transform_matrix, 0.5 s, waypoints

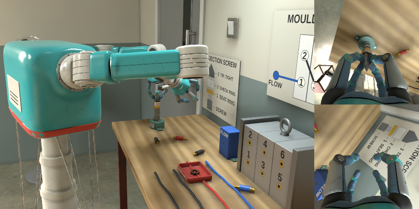R 528 -207 202, 81 13 -58, 59 -29 76, 48, tips 0 -31 123, 30 0 123, 0 31 123, -31 0 123. L 500 7 152, 0 -1 -100, 82 -57 1, 15, tips 0 14 121, 14 0 121, 0 -14 121, -14 0 121. Base. Camera -332 -1177 520, 55 79 -27, 82 -57 0
right matrix: 0.075 0.586 0.807 0.528 0.948 -0.293 0.125 -0.207 0.310 0.755 -0.577 0.202; gripper: 0.048; thumb: 0.000 -0.031 0.123; index: 0.030 0.000 0.123; middle: 0.000 0.031 0.123; ring: -0.031 0.000 0.123
left matrix: 0.568 0.823 0.004 0.500 0.823 -0.568 -0.006 0.007 -0.003 0.007 -1.000 0.152; gripper: 0.015; thumb: 0.000 0.014 0.121; index: 0.014 0.000 0.121; middle: 0.000 -0.014 0.121; ring: -0.014 0.000 0.121
base: 0.000 0.000 0.000

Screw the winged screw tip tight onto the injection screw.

right matrix: 0.075 0.586 0.807 0.528 0.948 -0.293 0.125 -0.206 0.310 0.755 -0.578 0.201; index: 0.031 0.000 0.123; ring: -0.030 0.000 0.123
left matrix: 0.989 -0.151 0.001 0.500 -0.151 -0.988 -0.011 0.007 0.002 0.011 -1.000 0.155; gripper: 0.001; thumb: 0.000 -0.006 0.107; index: -0.014 0.001 0.099; middle: 0.000 0.014 0.100; ring: 0.014 0.001 0.099
